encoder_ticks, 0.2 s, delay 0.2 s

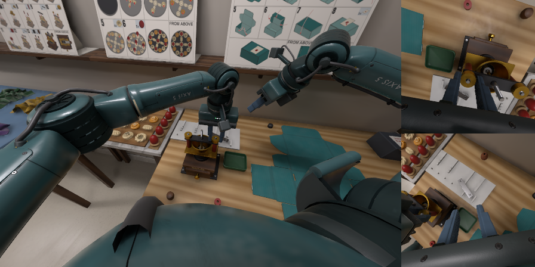R joints 133 90 -116 130 -91 75 25, 401 -329 273, 48 15 -87, 29 -96 0, 32. L joints 90 -18 -87 67 -91 93 -125, 385 -183 185, 0 -1 -100, 50 86 -1, 26. Torso joints 441. Base. Head -20 46. Camera 105 -27 530, 66 -24 -72, -34 -94 0
3566,3068,724,3527,1015,2906,2328,32,3072,1845,1064,2812,1009,3104,622,26,441,0,0,2048,1824,2568

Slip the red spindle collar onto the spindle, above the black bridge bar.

3566,3068,724,3527,1015,2906,2329,32,3074,1846,1066,2815,1011,3106,614,37,441,0,0,2048,1825,2568
